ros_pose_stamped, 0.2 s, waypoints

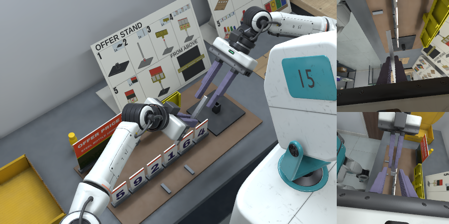R 416 -116 263, 6 70 -71, 100 -8 0, 36. L 420 -59 211, -5 -70 -71, 100 -8 0, 11. Base. Camera -25 497 1146, 43 -45 -78, -73 -68 -1
right_pose: {position: {x: 0.4158, y: -0.1157, z: 0.2632}, orientation: {x: -0.679, y: -0.627, z: -0.281, w: 0.258}}
right_gripper: {position: 0.0359}
left_pose: {position: {x: 0.4202, y: -0.0589, z: 0.2108}, orientation: {x: 0.678, y: 0.628, z: -0.279, w: 0.261}}
left_gripper: {position: 0.0111}
base: {forward: 0.0000, left: 0.0000, turn_left: 0.000}

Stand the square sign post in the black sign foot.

right_pose: {position: {x: 0.4169, y: -0.1038, z: 0.2512}, orientation: {x: -0.679, y: -0.627, z: -0.283, w: 0.259}}
left_pose: {position: {x: 0.4202, y: -0.0590, z: 0.2110}, orientation: {x: 0.678, y: 0.628, z: -0.280, w: 0.261}}
left_gripper: {position: 0.0000}
